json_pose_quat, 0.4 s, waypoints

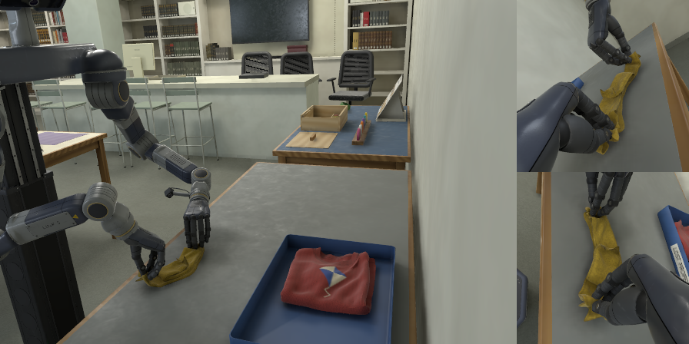R 330 -65 41, -9 -13 -99, 57 81 -15, 0, tips 15 41 125, 22 53 126, 5 52 125, -12 47 122, -28 49 109. L 358 126 18, 16 -45 -88, -29 83 -47, 0, tips 13 -42 124, 22 -50 126, 4 -54 126, -13 -47 122, -28 -49 109. Base. Camera 912 -809 599, -32 89 -32, 95 32 -5
{"right": {"position": [0.330, -0.065, 0.041], "rotation": [0.023, -0.302, -0.950, 0.074], "gripper": 0.000, "thumb": [0.015, 0.041, 0.125], "index": [0.022, 0.053, 0.126], "middle": [0.005, 0.052, 0.125], "ring": [-0.012, 0.047, 0.122], "little": [-0.028, 0.049, 0.109]}, "left": {"position": [0.358, 0.126, 0.018], "rotation": [0.041, -0.164, 0.956, -0.241], "gripper": 0.000, "thumb": [0.013, -0.042, 0.124], "index": [0.022, -0.050, 0.126], "middle": [0.004, -0.054, 0.126], "ring": [-0.013, -0.047, 0.122], "little": [-0.028, -0.049, 0.109]}, "base": [0.000, 0.000, 0.000]}

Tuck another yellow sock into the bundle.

{"right": {"position": [0.342, -0.043, 0.053], "rotation": [0.041, -0.261, -0.952, 0.151], "thumb": [0.019, 0.076, 0.106], "index": [0.019, 0.034, 0.117], "middle": [0.005, 0.043, 0.121], "ring": [-0.012, 0.048, 0.122]}, "left": {"position": [0.359, 0.126, 0.018], "rotation": [0.039, -0.165, 0.956, -0.241], "thumb": [0.020, -0.075, 0.107], "index": [0.019, -0.030, 0.116], "middle": [0.005, -0.043, 0.121], "little": [-0.027, -0.049, 0.109]}}
